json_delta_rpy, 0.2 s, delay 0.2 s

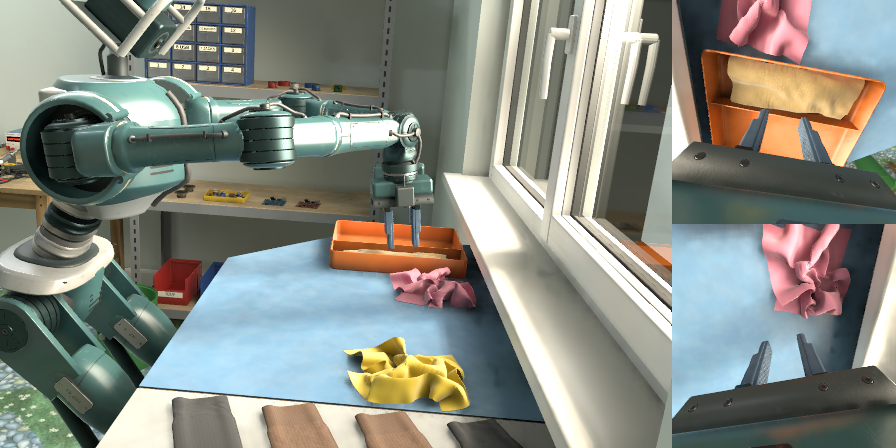R 585 -28 874, 12 1 -99, 98 16 12, 36. L 585 214 854, 9 -1 -100, -99 6 -9, 42. Base. Camera 521 -1227 1242, -5 96 -28, 100 7 6

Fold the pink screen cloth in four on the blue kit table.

{"right": {"position": {"x": 0.5, "y": -1.5, "z": -10.6}, "rotation": {"roll": 0.6, "pitch": 1.2, "yaw": -4.9}}, "left": {"position": {"x": 1.7, "y": -22.8, "z": -8.6}, "rotation": {"roll": 0.1, "pitch": 0.9, "yaw": -0.2}, "grip": 0.34}}
